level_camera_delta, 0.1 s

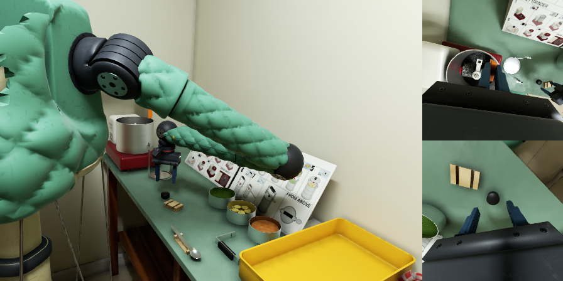R -156 512 1175, 0 100 0, -99 0 16, 60. L -306 250 1562, 29 94 19, 54 0 -84, 11. Base. Camera 1442, 2 27 96, 100 -7 0

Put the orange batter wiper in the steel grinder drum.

R499500500500500499500 L500500500500500500489 B500500500
